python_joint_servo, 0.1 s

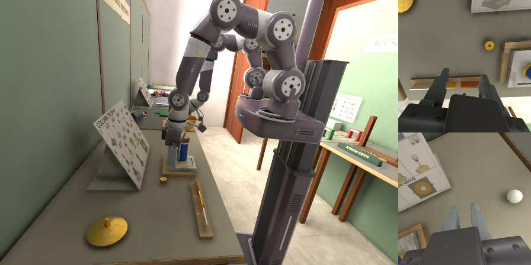R joints 7 18 63 98 -1 -40 0, 455 -234 159, 66 -7 -75, -11 -99 0, 24. L joints 5 23 45 95 0 16 -9, 392 221 152, 1 0 -100, -7 -100 0, 56. Torso joints 830. Base. Camera 319 843 484, -1 -94 -33, -99 -3 11
right.servo_j([0.115, 0.307, 1.095, 1.719, -0.010, -0.700, 0.002])
right.gripper.move(0.024)
left.servo_j([0.095, 0.403, 0.789, 1.665, -0.004, 0.276, -0.157])
left.gripper.move(0.056)
torso.move(0.830)
base.move(0.000, 0.000, 0.000)

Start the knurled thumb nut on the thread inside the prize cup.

right.servo_j([0.112, 0.319, 1.088, 1.705, -0.007, -0.688, 0.001])
left.servo_j([0.095, 0.419, 0.783, 1.649, -0.005, 0.286, -0.156])
base.move(-0.045, -0.008, -0.001)
